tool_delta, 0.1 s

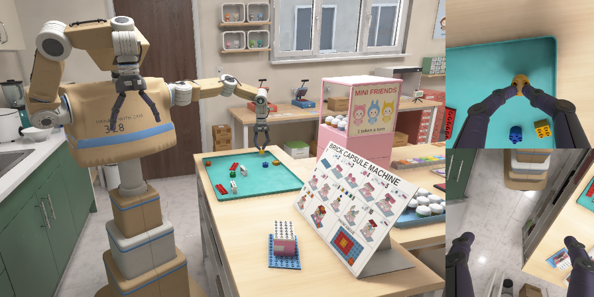R -284 210 899, 0 100 0, 80 0 60, 126, tips 0 -74 146, 0 74 147. L 203 561 1615, 1 100 1, 99 -1 13, 6, tips 0 11 146, 0 -11 148. Base. Camera 629, -1 33 94, 100 4 0

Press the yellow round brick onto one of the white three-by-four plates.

R500500500500500500500 L460506496501500502494t500490496i500516493 B500500500
